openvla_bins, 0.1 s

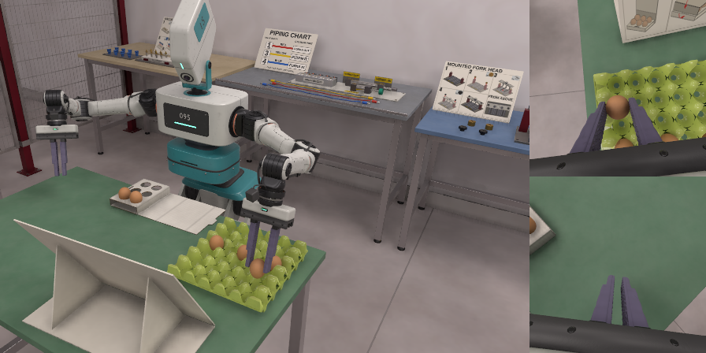R -721 -14 1590, 4 100 7, -98 6 -20, 13. L -17 226 1155, -17 97 18, -89 -23 40, 40. Base. Camera 1613, 4 -89 -45

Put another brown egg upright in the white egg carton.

128 128 128 128 128 128 25 117 116 136 128 134 131 75 128 128 128
